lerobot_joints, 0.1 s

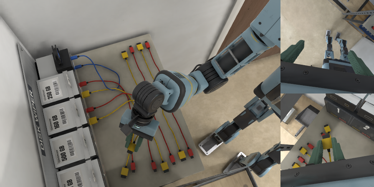R joints 28 8 11 105 24 -97 -28, 515 -304 135, 52 24 -82, 43 -90 0, 23. L joints 111 50 -74 129 114 -104 83, 293 200 385, 0 0 -100, 0 -100 0, 110. Torso joints 519. Camera 599 -167 1030, -23 -27 -93, -75 66 0
{"right_j1.pos": 28.0, "right_j2.pos": 8.2, "right_j3.pos": 10.8, "right_j4.pos": 104.7, "right_j5.pos": 24.0, "right_j6.pos": -96.8, "right_j7.pos": -28.2, "right_grip.pos": 20, "left_j1.pos": 110.8, "left_j2.pos": 50.2, "left_j3.pos": -74.4, "left_j4.pos": 128.7, "left_j5.pos": 114.2, "left_j6.pos": -104.1, "left_j7.pos": 82.9, "left_grip.pos": 100, "t1.pos": 519.3}

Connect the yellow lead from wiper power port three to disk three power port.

{"right_j1.pos": 27.0, "right_j2.pos": 8.9, "right_j3.pos": 16.0, "right_j4.pos": 107.4, "right_j5.pos": 18.1, "right_j6.pos": -97.2, "right_j7.pos": -21.4, "right_grip.pos": 0, "left_j1.pos": 110.8, "left_j2.pos": 50.2, "left_j3.pos": -74.4, "left_j4.pos": 128.7, "left_j5.pos": 114.1, "left_j6.pos": -104.1, "left_j7.pos": 82.8, "left_grip.pos": 100, "t1.pos": 519.4}
